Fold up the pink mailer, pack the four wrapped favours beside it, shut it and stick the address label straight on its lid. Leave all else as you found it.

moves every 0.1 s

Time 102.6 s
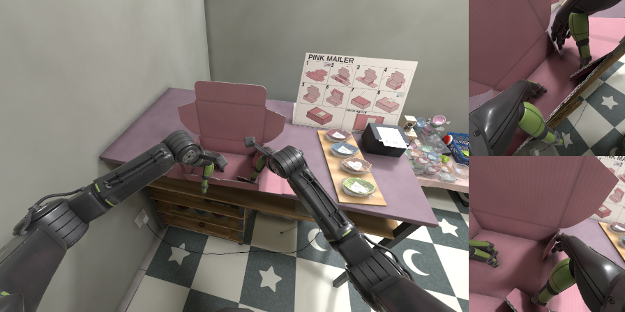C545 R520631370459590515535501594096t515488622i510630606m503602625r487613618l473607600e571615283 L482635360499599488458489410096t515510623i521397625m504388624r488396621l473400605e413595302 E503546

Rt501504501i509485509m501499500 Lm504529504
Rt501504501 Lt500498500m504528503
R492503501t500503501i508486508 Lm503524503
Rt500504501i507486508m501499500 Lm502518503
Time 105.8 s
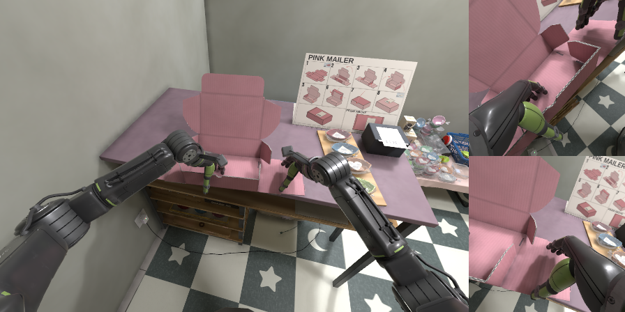C545 R543630361463592512528499596094t515492624i521602626m504601626r487602622l473601604e590614274 L482635360500599486457487411093t516504625i521402625m503388621r487402622l473404606e413596302 E503546

R496502513502482495500 Lt499495501i500508501
R496502513502482495500 Lt500497500
R496503513502482496500 Lt500499500i500507501
R495502514502482496500 Lt500503499i500506501m501506504
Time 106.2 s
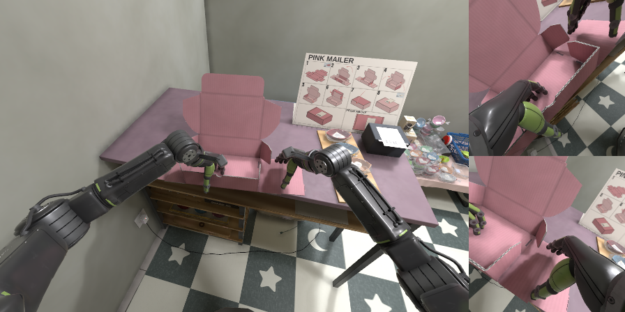C545 R541630365468595505498494600094t515492624i521602626m504602626r487602622l473601604e593609279 L482635360500599486457487411088t515499626i521403625m503388621r487404621l473404607e413596302 E503546

R495502514502482495500 L496525493t500505499i500505501
R493502512502484495500 Lt500506499i500503501r500497500l500497498
R488501506502489496500 Lt500505499i500496501r500493500l499494497
R483499500503493498500 Li500498501m501505504r500500501l500499500
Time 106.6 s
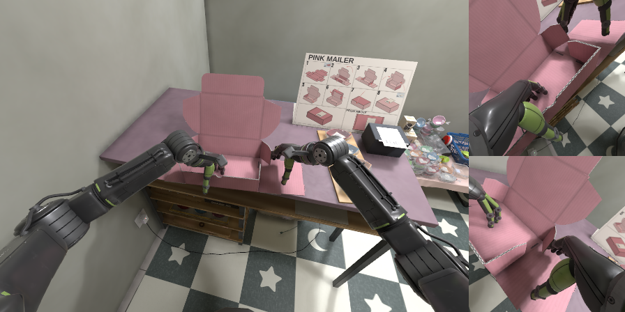C545 R539630368474596501476493597094t515492624i521602626m504602626r487602622l473601604e592605284 L482635359500599486457487411095t515505625i521403625m503388621r487402621l473404606e413596302 E503546

R483500500503494498500 Li500500501m501506504r500496500l499495497
R485502503502495498500 Lt500494501m501509504
R485502507501497499500i500499500 Lt500485503i500504501m501511505
R484502509 Lt500478503i500508502m501513505
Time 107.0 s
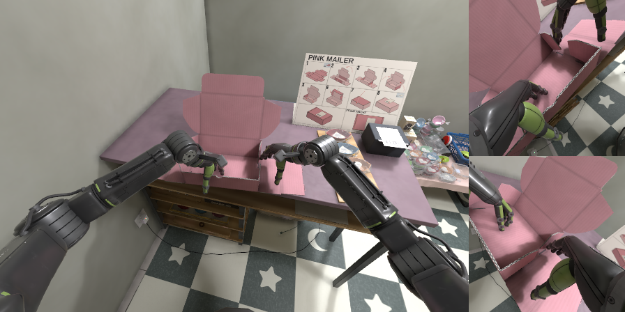C544 R531629368477597503468490594094t515492624i521601626m504602626r487602622l473601604e589606286 L482635359500599486457487411091t515501626i521402627m503387621r487399622l472398603e413596302 E503546

R484502511 Lt500481502i500516500m501514505r500505500l501505503
R485502512500501500500 Lt501486501i500516500r500506500
R486504514i500502499 Lt501492500i500516499
R487505515500501500500 Lt500499500i500512500m501510504l500502501
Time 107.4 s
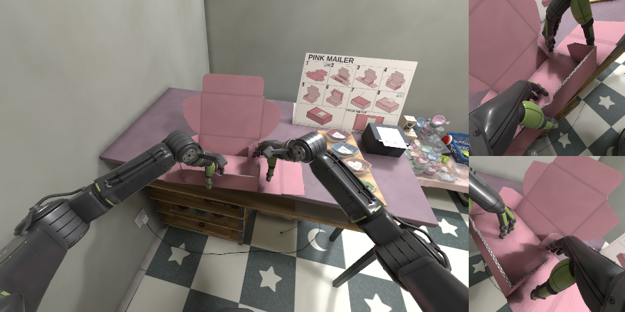C545 R525629372477597503469489594093t515493624i521600626m504602626r487602622l473601604e583605290 L482635360500599486457488411066t516481628i521410626m503390622r487404622l473403606e413596302 E503546

R488507516500501499500 Lt500508500i500505500m501508504
R490507515i501503500 Lt499513499i500498500r500502500l500501501
R495506510500501500500 Lt500515498i500496499m501508504
R498504506 Lt500513498i500495499
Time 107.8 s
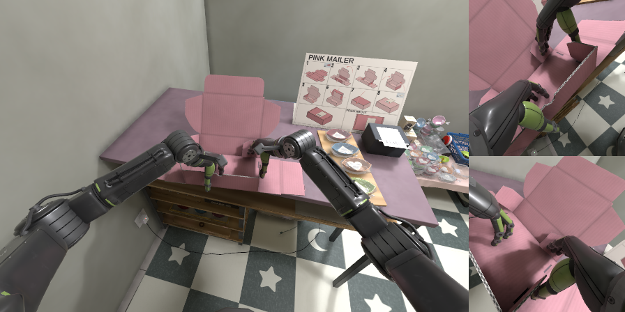C545 R521630376477597504470489595095t515493624i521603625m504601626r487602622l473601604e579605293 L482635359500599486457487411076t515493627i521414626m503388621r487405622l473405607e413596302 E503546

Lt500511498i500493500m501508504r500497500l500497499
Ri500499500 L497525494t500508498i500485500r500490500l499493497
Lt500506499r500491500
R500504505 Lt500504499
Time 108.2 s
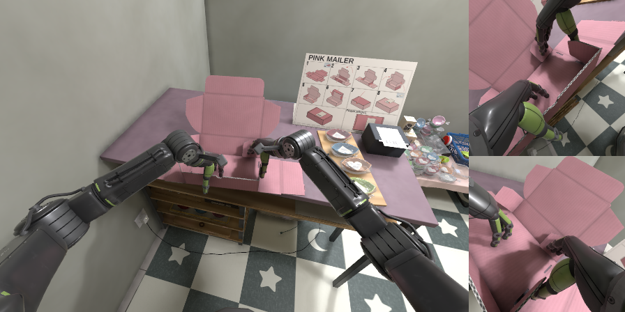C544 R521630376477597504471489595094t515492624i521601626m504601626r487602622l473601604e579605293 L482634359500599485457487411090t515505625i520413628m503386622r487397622l472400604e413596303 E503546

Ll500498499
Lt500499500i500491498r500502500l500501500
Lt500498501i500487498r500500499l500499499
Rr500500499 Lt500499500r500499500
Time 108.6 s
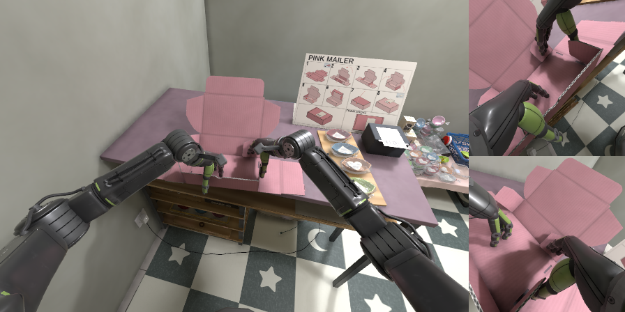C544 R521630377477597504471489595094t515492624i521601625m504601626r487602622l473601604e579605294 L482634359501599485457487411091t515506625i520413628m503386622r487398622l472399604e413596303 E503546

Li501495497r500509500l500506503
R500504505 Lt500499500i501496497
Lt500502500i501486498r500498500l500498499
Rm499500499 Lt500501500i500495499r500502500l501502501
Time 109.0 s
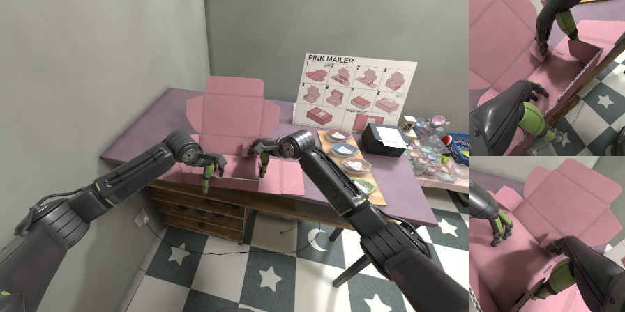C544 R521631377477597504471489595094t515492624i521601625m504601626r487602621l473601604e579604293 L482635359500599485457487411091t515506625i521412626m503387621r487404622l472403606e413596303 E503546

hold
R499504504
hold
Rm501500501r500500501
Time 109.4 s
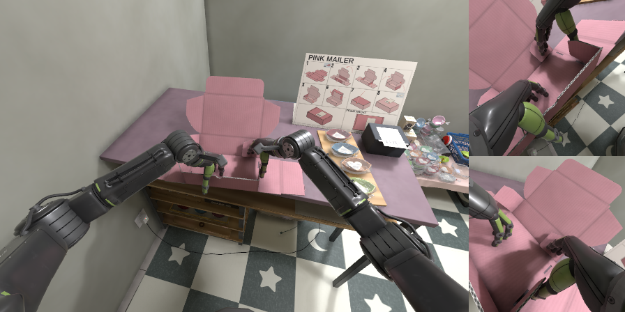C544 R521631377477597504471489595094t515492624i521601625m503601625r487601621l473601604e578605293 L482635359500599486457487411093t515507625i521411625m503387621r487406622l473405607e413596302 E503546

Lt500501500i500497500
R504503502499501500500
R518503493498505500500r500501500 Lm501508505
R531501487497509499500
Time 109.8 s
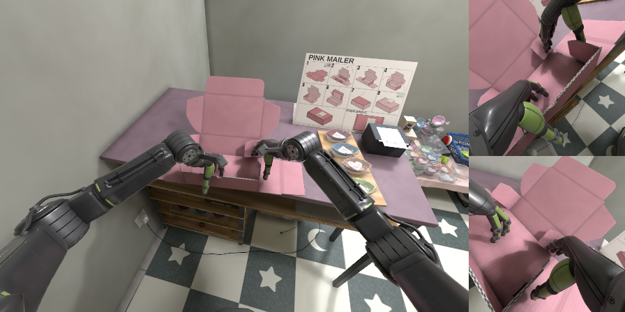C545 R526631373478597504476491597094t515492624i521601625m504601626r487602622l473601604e581605291 L483635359500599486457487411094t515508624i521410625m503387621r487406622l473405607e414596302 E503546

R536499488496511497500
R536498494495512496500
R536497499495513495500
R531498502495512495500
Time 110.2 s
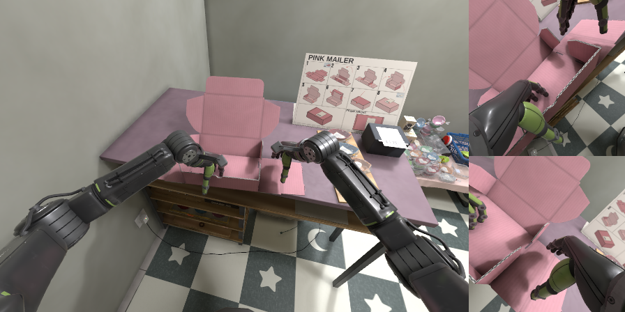C544 R540629370483599502491497600094t515492624i521601625m504601626r487602622l473601604e589606287 L482635359500599486457487411095t515508624i521410625m503386621r487406622l473405607e413596302 E503546

R518500503497507497500
hold
R500503504499500499500
hold
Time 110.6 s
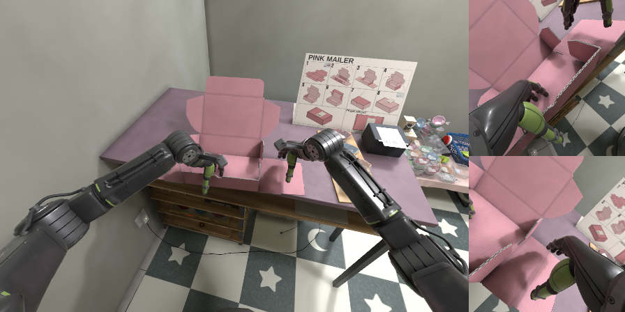C544 R545628369486599500498500600094t515492624i521601625m504601626r487602622l473601604e590605287 L482635359500599486457487411094t515508624i521410625m503387621r487406622l473405607e413596302 E503546

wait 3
R499503505
hold
hold
R506505511495503497500t500498500i500502500m500502500r500502500l499501499
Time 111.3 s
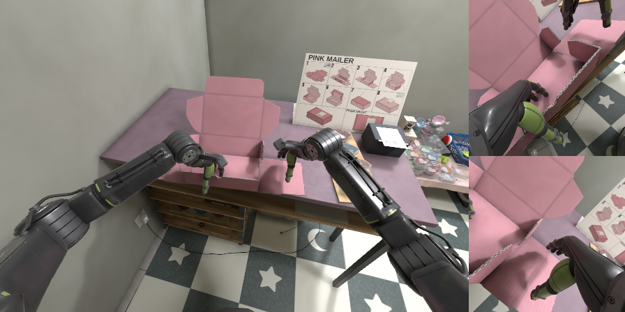C544 R545628370486599500498500600094t515492624i521601625m504601626r487602622l473601604e590604287 L482635359500599486457487411094t515508624i521410625m503387621r487406622l473405607e413596302 E503546

R513507517491506493500t500489496i500513494m500514495r500514495l500509494
R514507518489507491500t500481491i500526484m500522488r500525486l498520484
R513508515490507491500t501475484i500524483m500523485l497522481
R507511508494505494500t499482486
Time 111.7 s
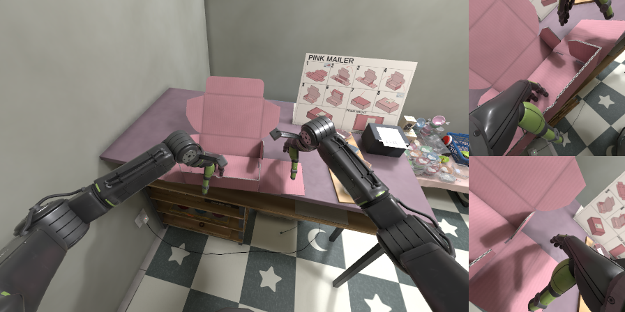C544 R551630374497599487508514599096t515474616i521624612m504622615r487624611l471618592e585599295 L482635359500599486457487411094t515508624i521410626m503387621r487406622l473405607e413596302 E503546

R502517500t499490491m500509493r500507494
R500520495t499494494i500502498l499504495
R499518494t500498497
R498514490
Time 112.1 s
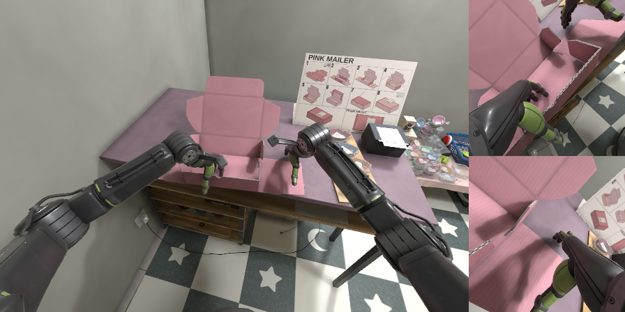C544 R551636371499599485510515598096t515464607i521629607m504630608r487631605l470624585e585602293 L482635359500599486457487411094t515508624i521410625m503387621r487406622l473405607e413596302 E503546

R498510486
R498508486499502500500e517508482
R498508488499503500500m500498501
R499507491498504500500m499496502
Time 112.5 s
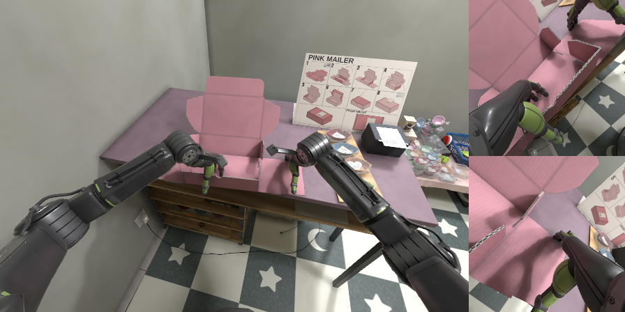C544 R550638365498599487512513598096t515464606i521631605m504634606r487631605l470625584e588604289 L482635359500599486457487411094t515508624i521410625m503387621r487406622l473405607e413596302 E503546

R499506492498505501500m499495503
R499507491498505501500i499497503m499494504
R499507491497504500500m499493504
R499506491497504500500m499491505
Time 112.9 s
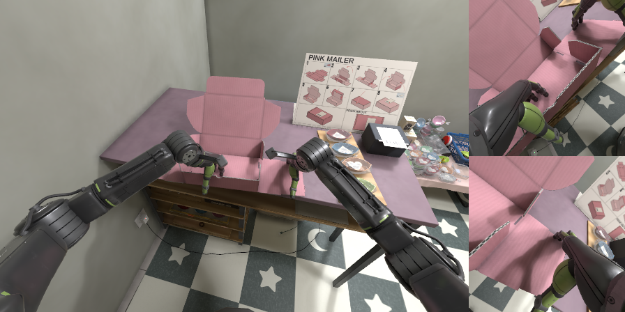C544 R550638361497599487518513597096t515464606i521632606m505636605r487631605l470625584e589606286 L482635359500599486457487411094t515508624i521410626m503387621r487406622l473405607e413596302 E503546

R499507491497505500500i499496503m499489506
Rm499488506 Lm500507504
R500505498m498487507
R501498501498501500500m498486507
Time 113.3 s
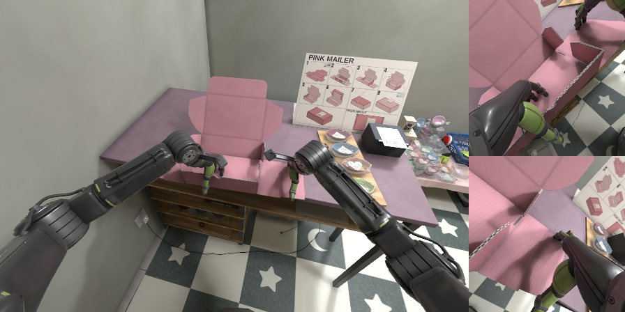C544 R549637358497599487522513597096t515464606i521631607m505635606r487631605l470625584e589607285 L483635359500599486456487411093t515508624i521410625m504390621r487406622l473405607e413596302 E503546

R501490500500501500500i499496502m498486506
R497490487508503500500i500498500m499487505
R493495471516504499500i500501498m500499500
R490503461520504498500i501503498m501507497
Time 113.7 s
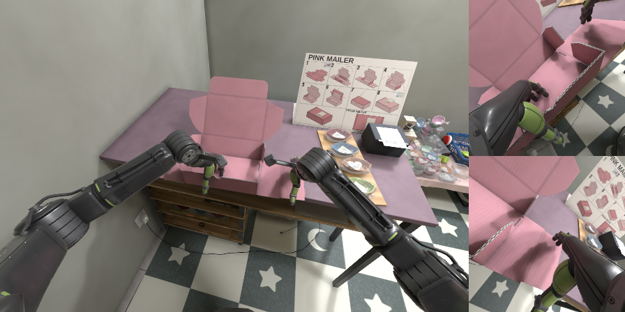C544 R548633352498600500525501597096t515464606i521627608m503621612r487631605l470625584e593610278 L482635359500599486456487411092t515508624i521411625m504390621r487406622l473405607e413596302 E503546

R490508459520504498500m501509496
R491513458519503497500e516514447
R492518457518503495500e513511447
R492520457518503494500e508510446
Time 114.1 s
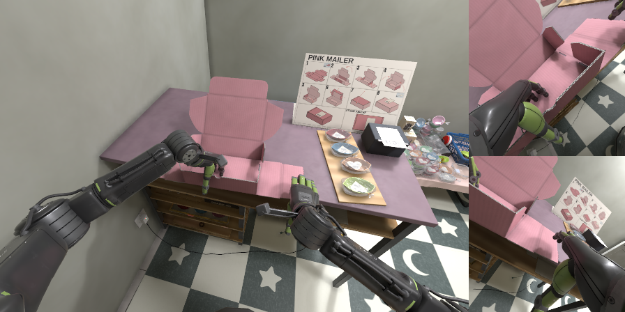C544 R545637334504595529529471591096t515464606i521630607m504630608r487631605l469625584e598616259 L482635359500599485456487411092t515508624i521411625m504390621r487406622l473405607e413596303 E503546

R493521459518503494500e504508448
R495525465517503494500
R497533475516502493500
R501546489514502492500
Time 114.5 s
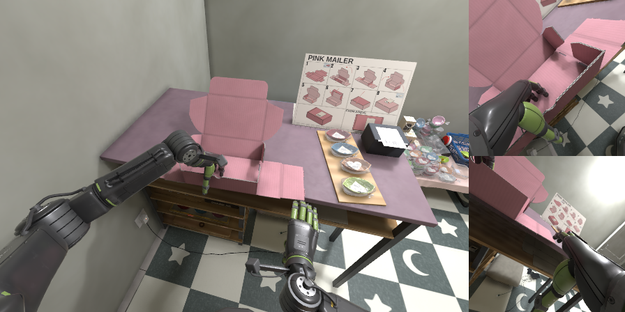C544 R543645320513585550530448580096t515464606i521630607m504630608r487631605l469625584e597620242 L482635360500599485456487411092t515508624i521411625m504390621r487406622l473405607e413596303 E503546

R504552501512502492500e489507485
R503536505507501495500
hold
R500503502500500499500
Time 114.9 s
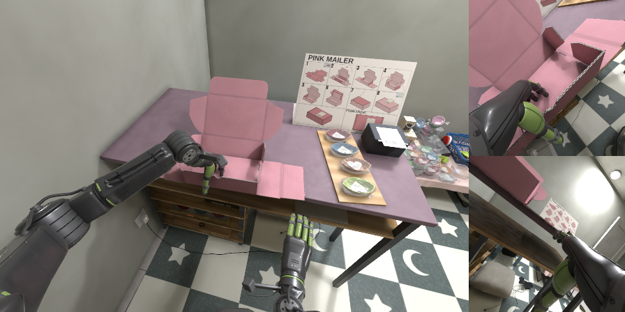C544 R545661319522575562526434570096t515464606i521630607m504630608r487631605l470625584e593622240 L483635360500599485456487411092t515508624i521411626m504390621r487406622l473405607e413596303 E503546

hold
R500503502
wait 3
R500503502
hold
hold
R505501511499498500500 L497525497t500489502i500502500m500508504
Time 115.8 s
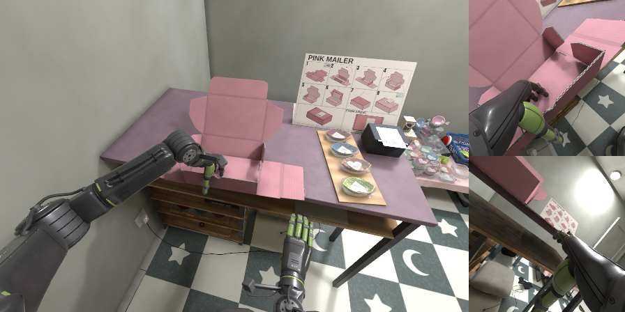C544 R545661319523575562526434570096t515464606i521630607m504630608r487631605l470625584e593622240 L482635360500599485456487411092t515508624i521411626m504390621r487406622l473405607e413596303 E503546

R510500521499496500500 L497526498t500473503i500510500m500512505
R512500526499496500500 L498526499t501457500i500518499m500516505
R511499525499495500500 Lt502462498i499518499m499515505
R508489519500491501500 Lt501480497i500509500m499514505r500502500l500502501
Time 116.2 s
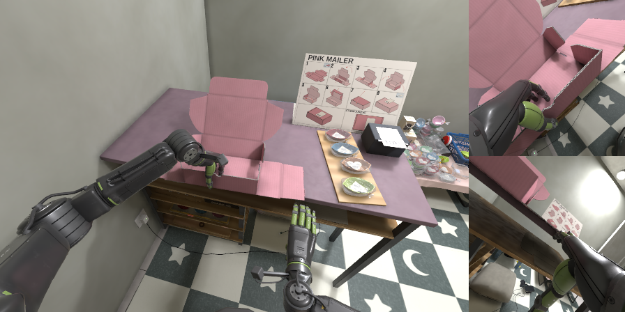C544 R550659328519576563522435573096t515464606i521630607m504630608r487631605l470625584e598619245 L483635361500599486456487411052t516477627i520427625m505393621r487406622l473405607e414596303 E503546

R507477514500486503500 Lt500497499i500498501m499513505r500503500
R505470508499481504500e546462498 Lt500508500i500491501m499511504
R503466506497476504500 Lt499513500i500489500m500509504
R501467506495473503500 Lt499496497i500510499m500527504r500512500l500512501
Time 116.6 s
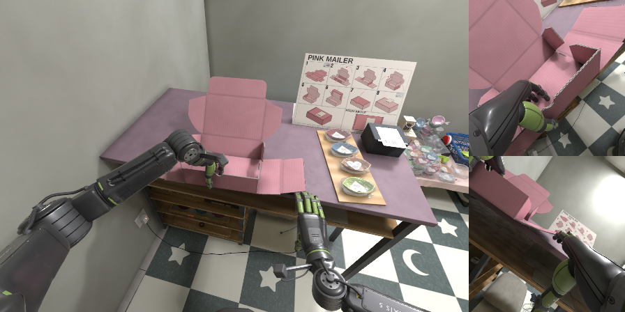C544 R551646331498577564504436577096t515464606i521628608m504630608r487631605l469625584e614605247 L483635361500599486456487411060t516483627i520421626m504394621r487409622l473407608e414596304 E503546

R499470507494472502500m500501500 Lt500494497i500512499m500526504r500520500l500520501
R497473508493471500500 Lt500495498i500510499m500525504
R496476509492472498500i500503498 Lt500500499i500501500m501523504
R495480511492476496500m499501500 Lt499501499
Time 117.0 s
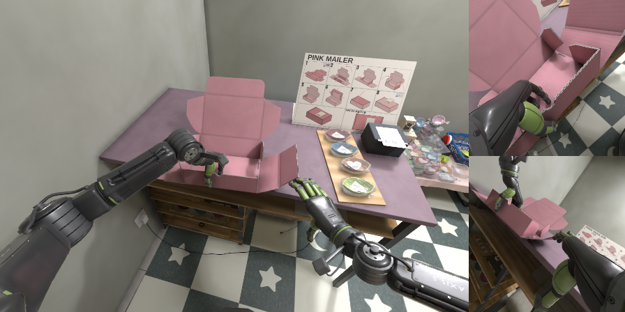C544 R549634332473582551472442577096t515464606i521629607m504630608r487631605l469625584e626585250 L483635361499599486456487411052t516482625i520433625m503397621r487428622l473427609e414596303 E503546

R495483511492480495500 Lt499501500i501498501m501522504
R495485510493483495500
R494487510495486494500i501502499 Lt499500500i500499500m500521504
R494490510496488493500m500499500e505471510 Lt499500500
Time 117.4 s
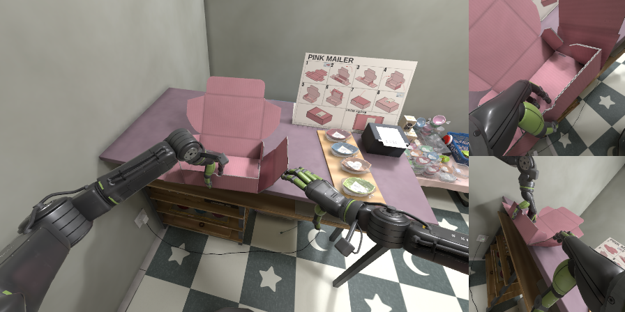C545 R547627334468588536448452571096t515464606i521629607m504631608r487631605l470625584e629572259 L483635361499599486456487411055t516484624i521431626m504397622r487429622l473427609e414595303 E503546

R495491509496490493500i501502499
R495492508496490494500i500502499 Lt500501500
R494491510496490493500e500464513 Li500499500
R493490512497489491500e496463516
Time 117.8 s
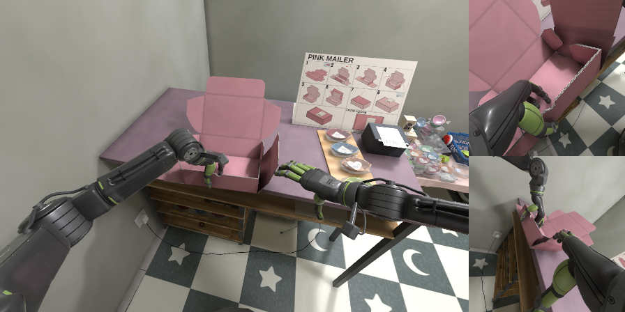C545 R545622336473592528434461564096t515464606i522630607m504630608r487631605l470625584e627558270 L483635361499599486456487411056t515485624i521430625m503397622r487429622l473427609e414595303 E503546

R492490513497489489500e491457519 Le496502496
R492490514497489488500i499501499e486452520
R496494510498493491500e492467507
Re502489493
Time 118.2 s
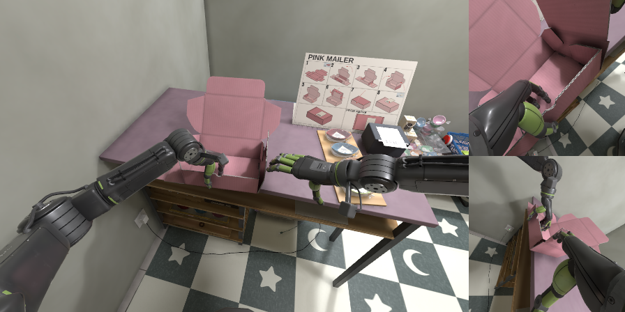C545 R543618340483596523421473554096t515464606i522630607m504630608r487631605l470625584e619539283 L483635361500599486456487411057t515485624i521430625m504397622r487429622l473427609e414595303 E503546

R501502503
hold
hold
R494496513501496497500t500503503i500496503m500497503r500495504l501496504e504496494
